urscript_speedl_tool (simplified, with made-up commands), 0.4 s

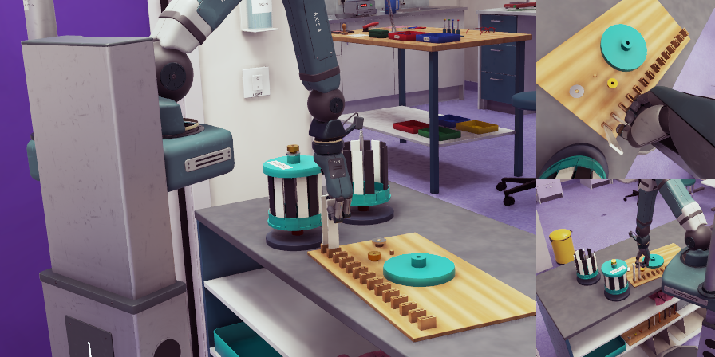R 104 513 1673, -19 80 57, 26 60 -76, 0, tips 17 47 121, 22 56 98, 5 60 104. Base. Camera 628, -2 25 97, 100 6 0

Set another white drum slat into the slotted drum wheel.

speedl(in_tool([0.010, -0.034, -0.050, 0.00, 0.00, 0.00]), a=5)
rq_move(254)
set_thumb([0.000, 0.000, 0.000])
set_index([0.000, 0.000, 0.000])
set_middle([0.000, 0.000, 0.000])
set_base([0.000, 0.000, 0.000])
